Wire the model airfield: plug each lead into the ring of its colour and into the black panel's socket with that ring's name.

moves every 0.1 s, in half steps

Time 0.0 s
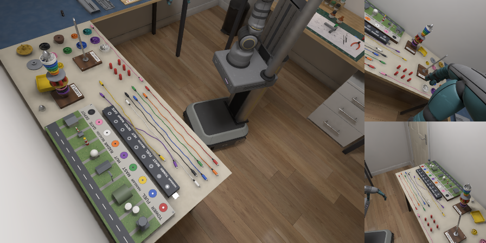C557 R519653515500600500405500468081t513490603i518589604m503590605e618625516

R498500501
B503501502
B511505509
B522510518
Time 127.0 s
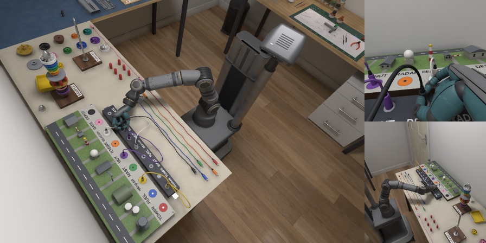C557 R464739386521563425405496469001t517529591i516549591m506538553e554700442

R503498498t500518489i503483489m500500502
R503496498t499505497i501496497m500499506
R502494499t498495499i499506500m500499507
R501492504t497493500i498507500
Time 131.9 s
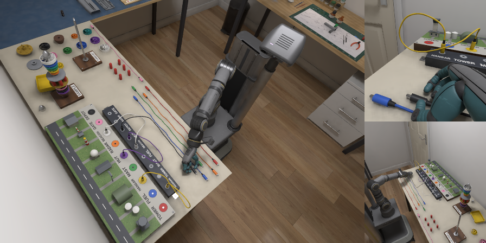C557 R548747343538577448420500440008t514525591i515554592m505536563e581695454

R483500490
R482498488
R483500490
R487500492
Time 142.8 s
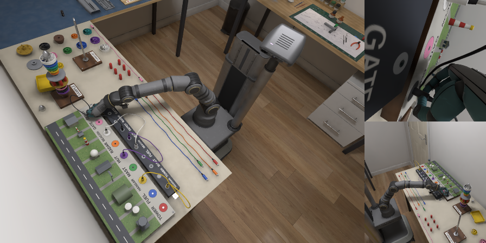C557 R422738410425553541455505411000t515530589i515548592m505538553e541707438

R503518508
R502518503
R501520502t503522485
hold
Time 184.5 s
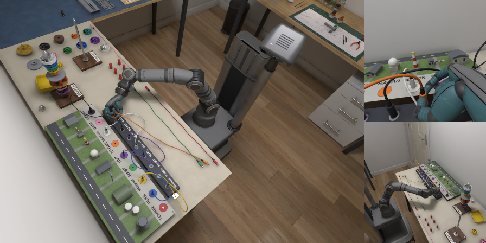C557 R454734397524560424405499469002t515529590i516549592m505538554e546704442

R500512500
R497512499
R497510499
R496508498
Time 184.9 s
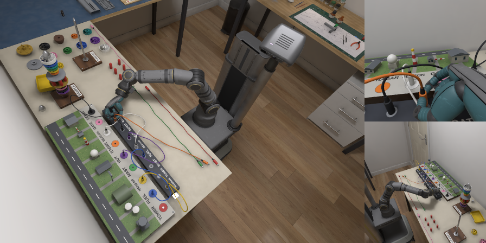C557 R454736397524562425405499469002t515529590i516549592m505538554e546704442

hold
R498504501
R502506503t500505498i500495497
Rt501506498i501494497m500500499
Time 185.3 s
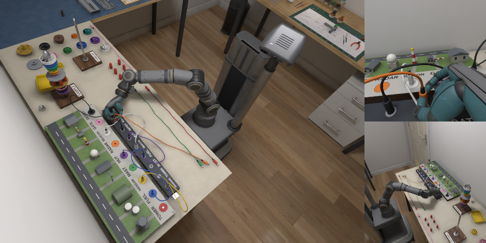C557 R454737397523562425405499469002t515529590i515549592m505538554e545704442

R503506501t500507497
R503506498500500500500t500508497i501493497
R502506496t500508496i501492496
R499506496
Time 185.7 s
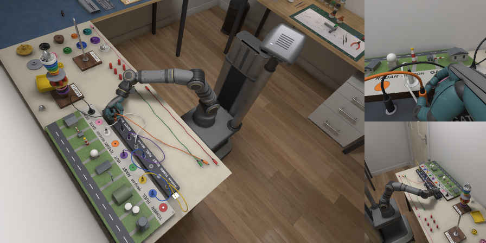C557 R455737397523562425405498469002t515529590i515549592m505538553e546703442

hold
R499506498
hold
hold
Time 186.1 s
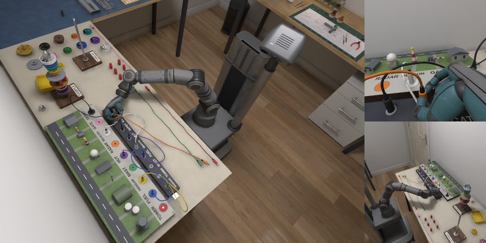C557 R455737397523562425405498469002t516529590i515549592m505538553e546704442

Rt500509496i502491495
R503506501
hold
R501504502
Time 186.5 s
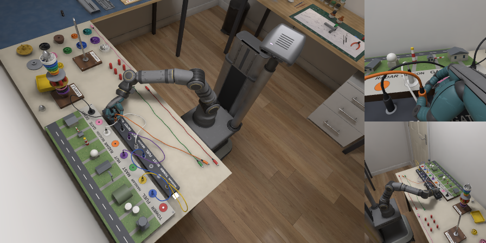C557 R455737397523562425405498469002t516529590i516549591m505538553e546703442

R497504499
R493504497
R497506495
R501506494
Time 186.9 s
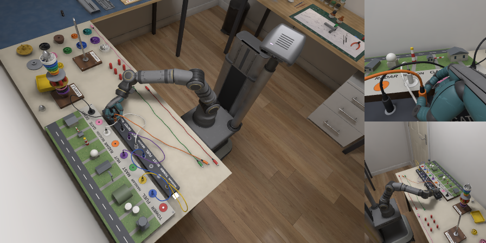C557 R454738397523562425405498469002t516529590i516549591m505538553e545704442

hold
R502504499
hold
hold
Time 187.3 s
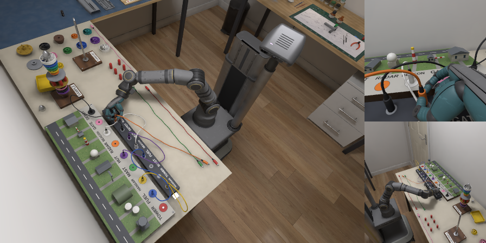C557 R455738397523562425405498469002t515529590i516549591m505538553e546703442

R501506502t501515492i502487492
R504510502t502521487i503481487
R502512503t502521486
R499514503
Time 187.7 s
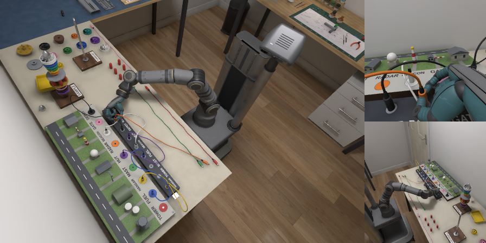C557 R455738397523562425405498469002t515529590i516549591m505538553e546703442

R496516501
R493516497
R497516495
R502512496t503522486i504480486
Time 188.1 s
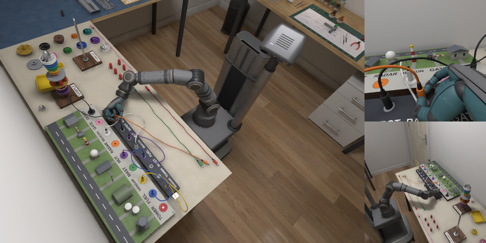C557 R454739397523562425405498469002t516529591i516549592m505538553e545704442

R506510498
R507510503
R504510502i505478484
R499512503
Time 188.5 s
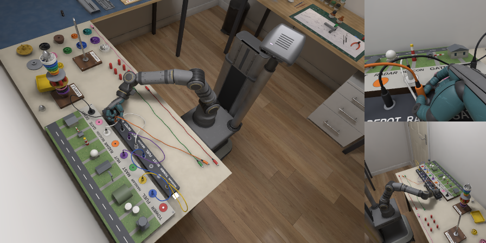C557 R455740398523562425405498469001t517531591i515550593m505538553e546703442

R500512500
R500512500
R502512499
hold
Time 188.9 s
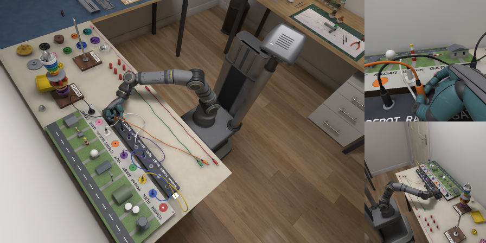C557 R455740398523562425405498469000t519531591i515550593m505538553e546704442

hold
hold
hold
hold
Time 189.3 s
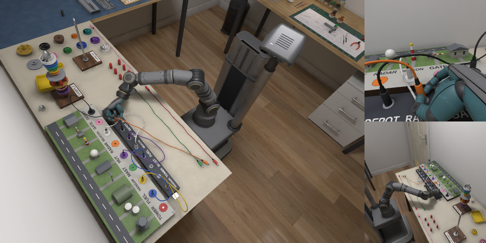C557 R455741398523562425405498469000t519531591i515550593m505538553e546704442

hold
hold
hold
R502502499t499518488i504480486
R502496499t499515491i504482489
